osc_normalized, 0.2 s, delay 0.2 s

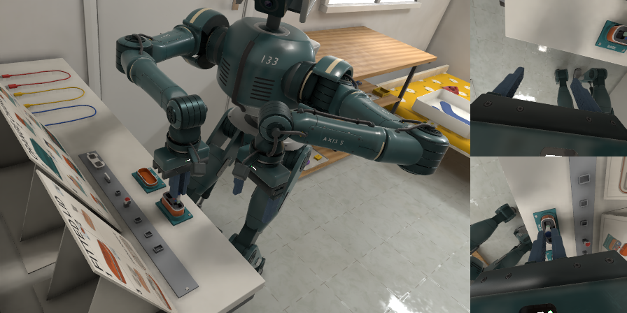R 472 86 864, -2 -1 -100, 97 -26 -1, 12. L 409 242 891, 0 0 -100, -26 -97 0, 88. Base. Camera 959 471 1429, -72 -38 -58, -57 80 17

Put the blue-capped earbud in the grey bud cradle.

[0.000, 0.000, 0.000, 0.000, 0.000, 0.000, 1.00, 0.000, 0.000, 0.000, 0.000, 0.000, 0.000, -0.60, 0.000, 0.000, 0.000]
